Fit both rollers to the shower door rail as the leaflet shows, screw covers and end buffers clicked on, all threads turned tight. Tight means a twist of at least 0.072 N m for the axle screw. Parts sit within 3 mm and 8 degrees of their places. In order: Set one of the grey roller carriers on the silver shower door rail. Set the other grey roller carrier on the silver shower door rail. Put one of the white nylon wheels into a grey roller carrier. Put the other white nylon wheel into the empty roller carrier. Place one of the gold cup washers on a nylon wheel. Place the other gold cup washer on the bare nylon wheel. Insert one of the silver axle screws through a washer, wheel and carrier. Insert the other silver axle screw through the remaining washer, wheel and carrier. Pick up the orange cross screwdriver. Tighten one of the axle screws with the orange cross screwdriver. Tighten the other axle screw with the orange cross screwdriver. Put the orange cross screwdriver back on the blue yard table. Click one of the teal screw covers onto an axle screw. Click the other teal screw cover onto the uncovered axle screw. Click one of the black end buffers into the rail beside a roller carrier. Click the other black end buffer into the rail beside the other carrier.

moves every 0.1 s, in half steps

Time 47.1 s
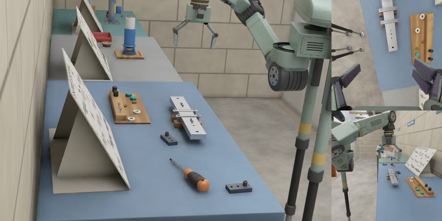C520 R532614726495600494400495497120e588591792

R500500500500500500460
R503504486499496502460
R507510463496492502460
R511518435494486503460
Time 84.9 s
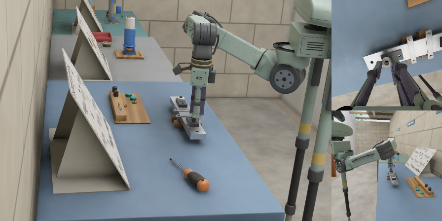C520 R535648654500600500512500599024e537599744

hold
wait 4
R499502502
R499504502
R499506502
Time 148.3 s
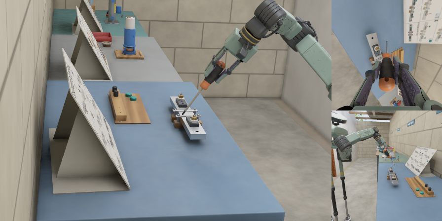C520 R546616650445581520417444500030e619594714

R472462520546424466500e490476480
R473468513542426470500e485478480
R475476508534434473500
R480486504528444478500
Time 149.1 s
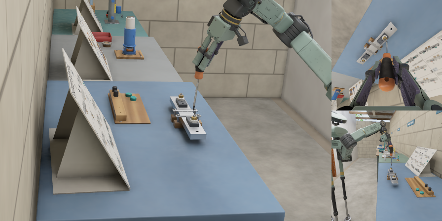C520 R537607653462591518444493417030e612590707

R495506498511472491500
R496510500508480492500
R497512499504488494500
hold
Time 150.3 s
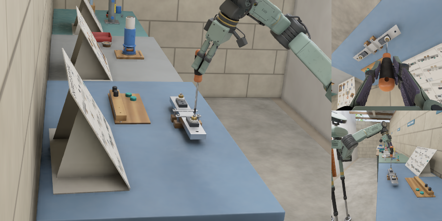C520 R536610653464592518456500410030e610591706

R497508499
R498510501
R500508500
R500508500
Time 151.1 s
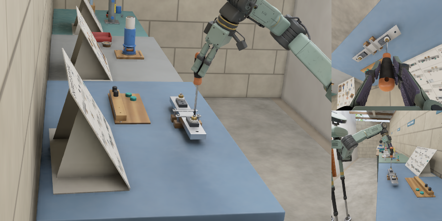C520 R536612653464592518456500410030e609592707

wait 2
R500500500
hold
R500502500500500500500
R499504503
R499506503499500498500
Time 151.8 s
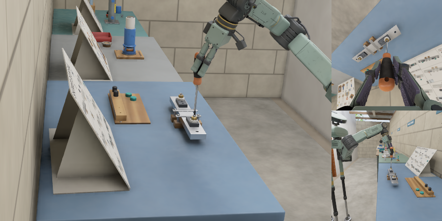C520 R536612653464592517456500410030e609592707

R498506501498500494500
R500504500495500487500
R500504500492500480500
R500504500487500473500
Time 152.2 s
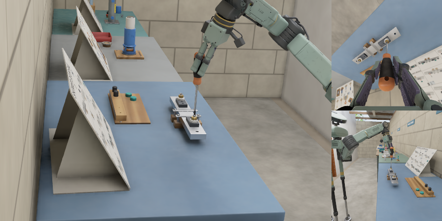C520 R535612653470594514456500410031e608592706

R500504500484500468500
R499504498484500468500
R499504498485500469500
R500504500487498475500e482498484
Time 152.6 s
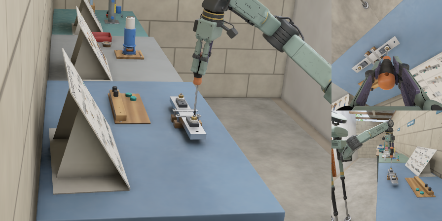C520 R535611653491599505456501410031e602593701

R500504500490500482500
R500504500493500488500e497492493
hold
hold
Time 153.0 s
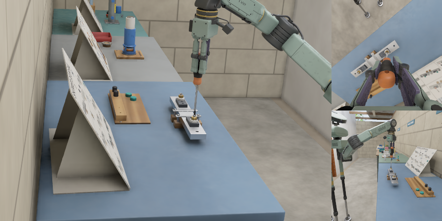C520 R535611654499600501456500410030e601591700

hold
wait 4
R497506499498548496500
R494506500497594497500
R494506500497616499500
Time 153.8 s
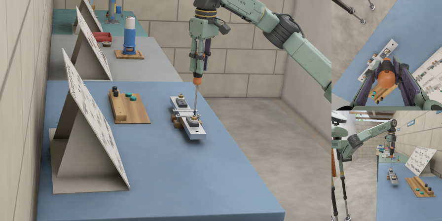C520 R535611653500600500430500429030e602589699

R496506500500618500500
R495508498500620500500
R494508500502616499500e508484492
R494506500502618499500e506488493
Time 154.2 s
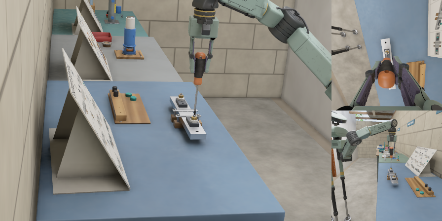C520 R534611653500600499400500506030e605584697

R494506502502618499500e499500498
R495506504500620500500e500500500
R495506504502618499500e496506500
R497506503502616499500
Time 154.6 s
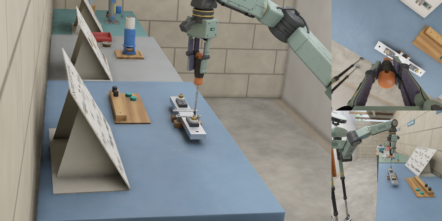C520 R533611654500600499440500580030e605584697

R498506505502618499500e500500500
R499506507500618500500e501500502
R499506507501618497500e499504503
R500506504501618497500e498504501
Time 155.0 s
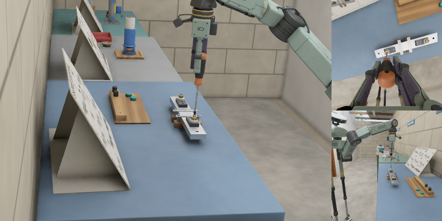C520 R532611655499600499521501598030e605583697

R502506504501618497500e499504503
R504506505501618497500e503500503
R504506505499618498500e503500503
R503506503501618497500e499506503
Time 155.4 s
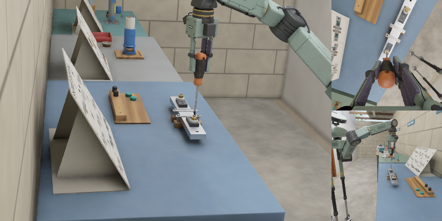C520 R533611655499600499588501548030e606583698

R504506500501616497500e501500502
R504506500501618497500e503500503
R504504500499610498500e505498502
R503498501499572498500
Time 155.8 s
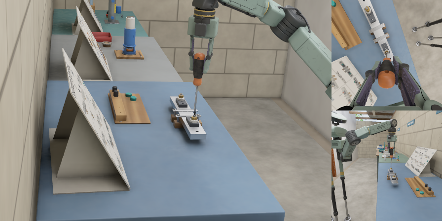C520 R534611656499600500595501468030e607583698

R500492500499520498500
R498490501500456500500
R497494499500408500500
R496500500500388500500
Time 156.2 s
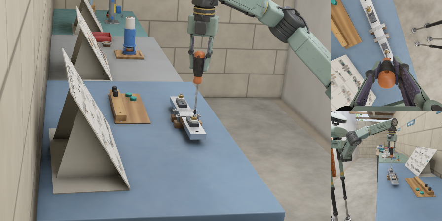C520 R534610656500600500599500489030e605585698

R495500498500386500500
R497500497501382502500
R497500497501382502500e485518500
R497500497500386500500e490508498
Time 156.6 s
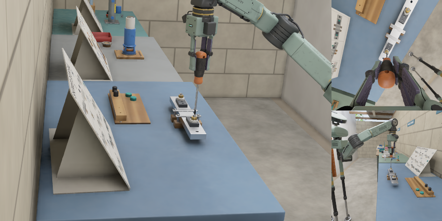C520 R533610655500600500574500568030e601590698

R498498496500384500500e494502496
R500500496500382500500e498500496
R500500496500384500500e499500498
R500500496500386500500e499498498
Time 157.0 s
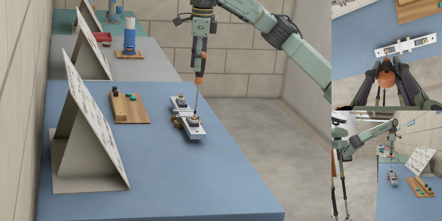C520 R532610654500600500499500600030e600590697

R502500495500382500500e500498500
R503500497500380500500e500500500
R503498497500382500500e503500501
R504500498500382500500e500500500
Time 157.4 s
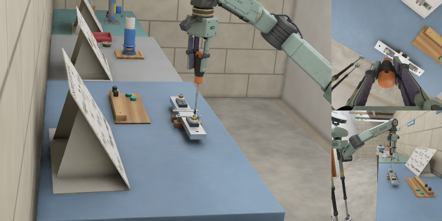C520 R533610654500600500423500564030e600590697

R506500498500382500500e503500503
R504500500500382500500e503500503
R504498500500386500500e503500503
R504498500500386500500e503500503
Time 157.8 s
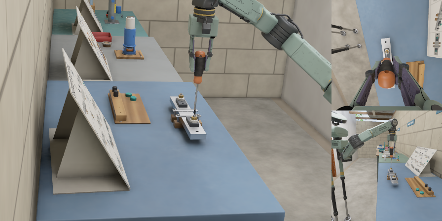C520 R534610653500600500401500484030e601590698

R505500502500382500500e503500503
R503500503500384500500e503500503
R502500504500390500500e503500503
R501506502500432500500
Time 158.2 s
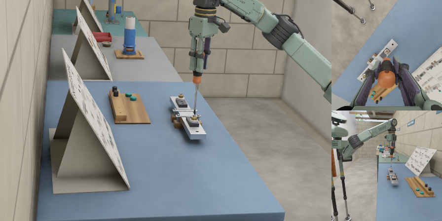C520 R534610654500600500446500416030e601590699

R501514502500472500500
hold
hold
hold
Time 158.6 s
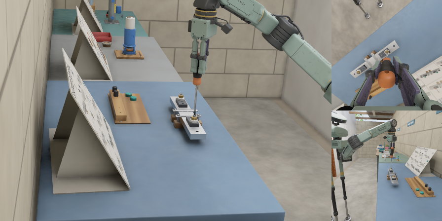C520 R535611654499600500457499410030e601591700

R499506498502548499500
R497506499502596499500
R497506499499618498500
R496506500499618498500e520466492
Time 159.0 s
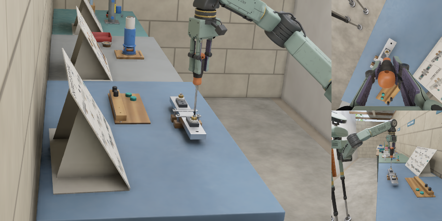C520 R534611654499600499417499444030e603588699

R495506498502620499500
R495506498502620499500e506486493
R494506500502622499500e495502498
R494506502499620498500e496504500
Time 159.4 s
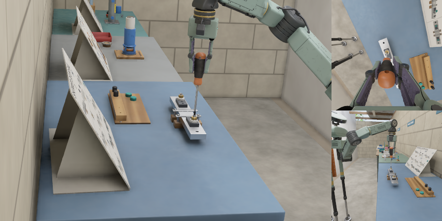C520 R533611653499600500404500527030e605584697

R495506504499620498500e497502499
R497506503502620499500e499500498
R497506503502618499500e496506500
R498506505501618497500
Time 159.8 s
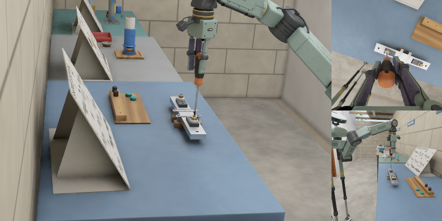C520 R533611654499600500457500590030e605584697

R498506505499620498500e498502501
R500506504501622497500e501500502
R500506504501620497500e499504503
R500506506501618497500e503500501
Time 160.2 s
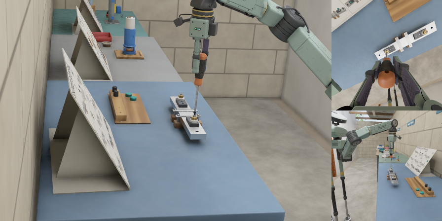C520 R532611655499600500540501592030e605583697

R502506506501620497500e500506504
R503506503501620497500e505498502
R503506503502618499500e502502504
R503506503501618497500e502504504
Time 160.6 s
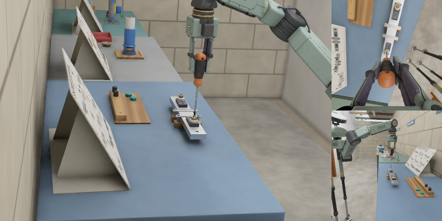C520 R533611655499600500596501530030e606583698

R503506503499620498500e502506504
R503504503499614498500
R503498501502572499500
R500492500502520499500
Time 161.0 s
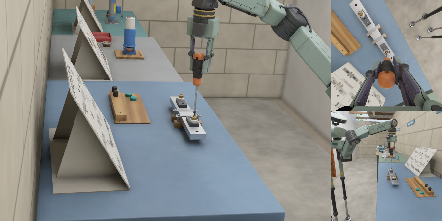C520 R534611656500600499591500458030e608582698

R498492501502458499500
R497494499500410500500
R495500498500388500500
R496500500500384500500
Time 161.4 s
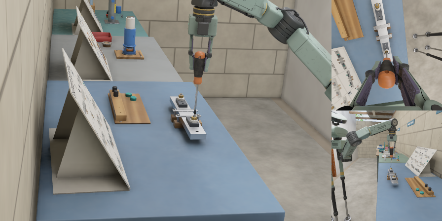C520 R533610656500600500600500509030e604585698

R497500497500382500500
R497500497500384500500
R497500497500382500500e487516499
R498500496500382500500e493504499
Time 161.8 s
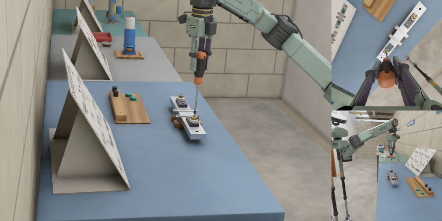C520 R532610655500600500558500581030e600591698

R500498496500384500500e497500499
R500500496500384500500e499500498
R500500496500382500500e499500498
R502500495500382500500e500500500
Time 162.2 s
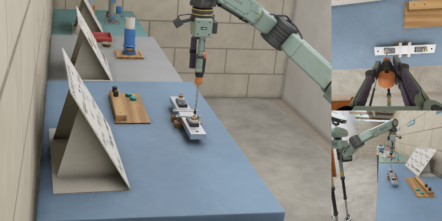C520 R532610654500600500476500597030e600591697

R505498496500384500500e501500502
R503500497500384500500e503500501
R504500498500382500500e503500501
R504500500500384500500e503500503
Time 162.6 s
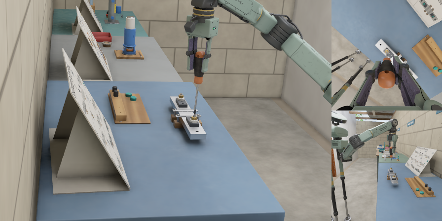C520 R533610653500600500412500547030e600591698

R504500500500382500500e503500503
R504500500499384498500e503500503
R504500500499382498500e503500503
R503498503500382500500e503500503
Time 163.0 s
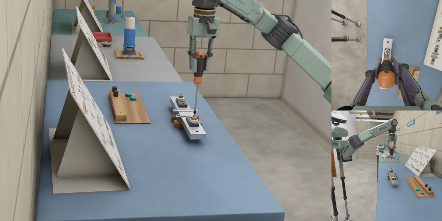C520 R534610653500600500407500463030e601590698

R503500503500384500500e503500503
R503500503500390500500e503500503
R501506502500430500500
R501512502
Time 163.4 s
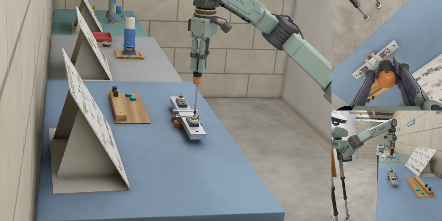C520 R535611654500600500455500411030e601591699

R500510500
R500506500
hold
hold
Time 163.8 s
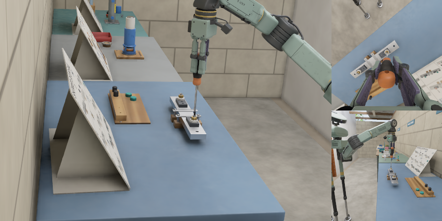C520 R535611654500600500456499410030e601592700

R498506501502548499500
R497506499502596499500
R496506500502618499500
R496506500502620499500e520464492
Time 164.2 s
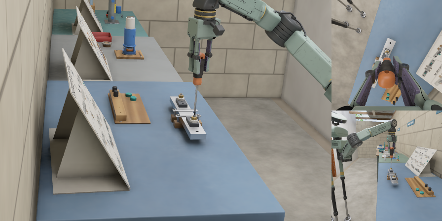C520 R534611654500600499411500454030e603588699

R496506500502620499500
R496506500502620499500e506486493
R496506502502618499500e497502497
R494506502501618497500e497504499
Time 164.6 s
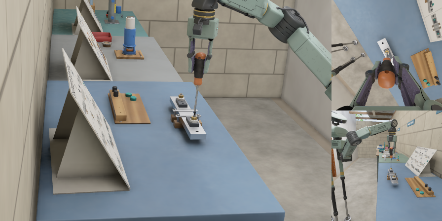C520 R533611653499600500407500537030e605584697

R495506504501618497500e499500498
R497506503502622499500e499500498
R497506503502618499500e500500500
R498506505501620497500e499498498
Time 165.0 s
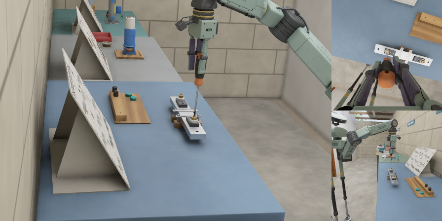C520 R533611654499600499468500595030e605584697

R498506505501620497500e496504500
R500506504502618499500e500500500
R500506504502620499500e498502501
R500506506501620497500e503498501
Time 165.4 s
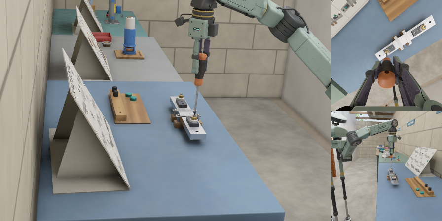C520 R533612655499600500550501587030e605584697

R500506506501618497500e501502502
R502506504502620499500e505498502
R503506503502620499500e502504504
R503506503502618499500e505498502
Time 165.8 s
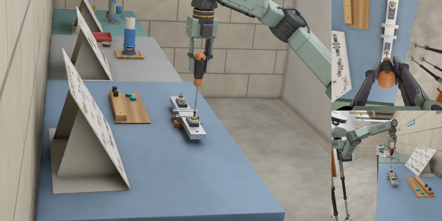C520 R533612655499600500596501530030e606584698

R503506503499620498500e502502504
R503504503499614498500
R501498502502570499500e505490496
R500492500502522499500
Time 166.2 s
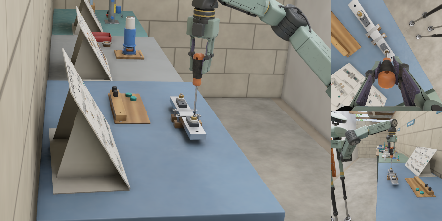C520 R534611655500600499591500458030e607582698

R498490501502458499500
R498494501500410500500
R496500500500388500500
R495500498500384500500e483522501
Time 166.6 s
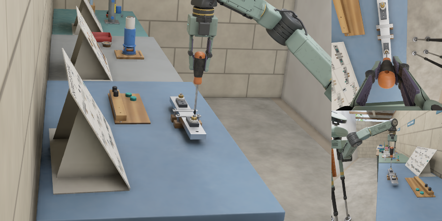C520 R533610656500600500600500509030e604586698

R497500497500384500500
R497500497500382500500
R498500496500382500500e487518499
R498500494500382500500e493508499
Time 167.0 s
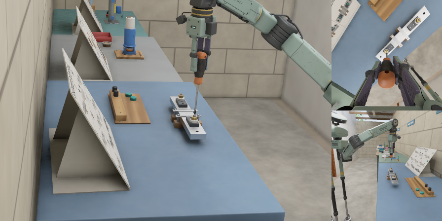C520 R532611655500600500549500587030e600590698

R500498496500384500500e497500499
R500498496500384500500e500500500
R501500497500382500500e500500500
R503500497500384500500e503500501
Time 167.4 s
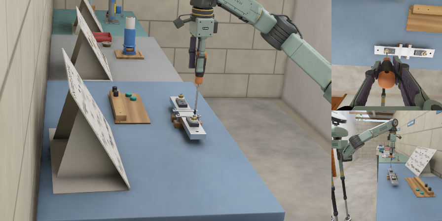C520 R532610654500600500467500594030e600590698

R503500497498386501500e503500501
R503500497498382501500e503500501
R504500498500384500500e501500502
R504498500500384500500e501500502
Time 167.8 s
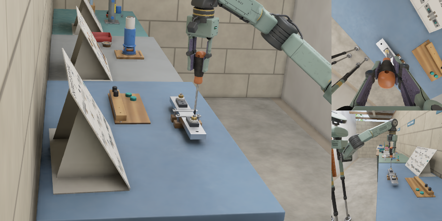C520 R533610653500600500407500537030e600591698

R504500500500384500500e501500502
R504500500500380500500e503500503
R504500500500380500500e503500503
R503500503500382500500e503500503
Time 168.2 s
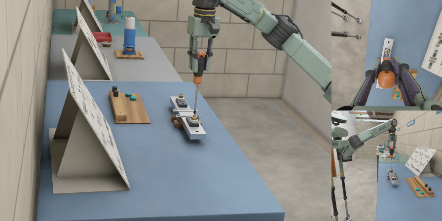C520 R534610654500600500412500453030e601591699

R502500504500382500500e503500501
R502500504500392500500e503500501
R502506504502430499500
R501512502
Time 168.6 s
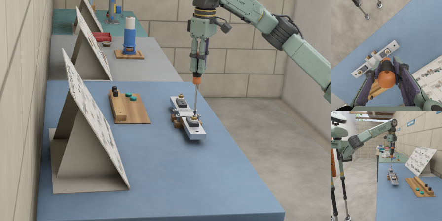C520 R534611654500600500454500411030e601591699

R500510500500496500500
R500510500
hold
hold
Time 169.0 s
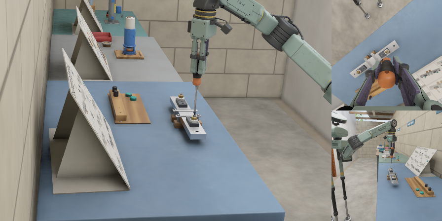C520 R534612654500600499457499410030e601592700

R501494502
R500486500
R500484500
hold
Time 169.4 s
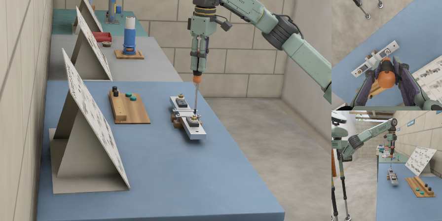C520 R534609654500600500456500410030e601591698

hold
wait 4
R500502500
R497504499
R496506500
